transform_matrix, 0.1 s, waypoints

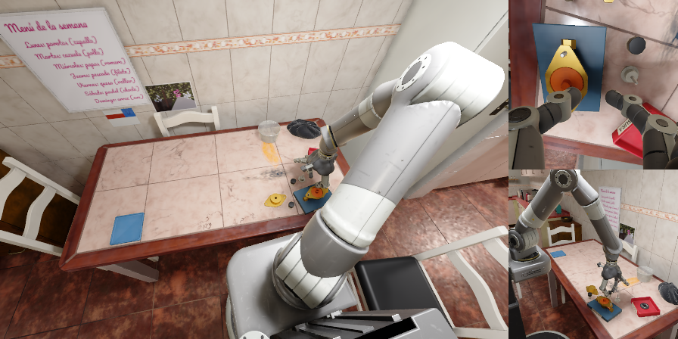R 425 -264 111, 0 0 -100, 99 12 0, 30, tips 0 -27 176, 30 122 159, 0 26 178, -30 122 160. Base. Camera 10 137 903, 56 -15 -82, -27 -96 0
matrix: -0.119 0.993 -0.001 0.425 0.993 0.119 -0.002 -0.264 -0.002 -0.002 -1.000 0.111; gripper: 0.030; thumb: 0.000 -0.027 0.176; index: 0.030 0.122 0.159; middle: 0.000 0.026 0.178; ring: -0.030 0.122 0.160
base: 0.000 0.000 0.000

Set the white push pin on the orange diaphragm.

matrix: -0.104 0.995 -0.003 0.496 0.995 0.104 -0.001 -0.256 -0.001 -0.003 -1.000 0.090; gripper: 0.032; thumb: 0.000 -0.028 0.175; index: 0.030 0.124 0.158; ring: -0.030 0.126 0.156
base: 0.001 0.000 0.000
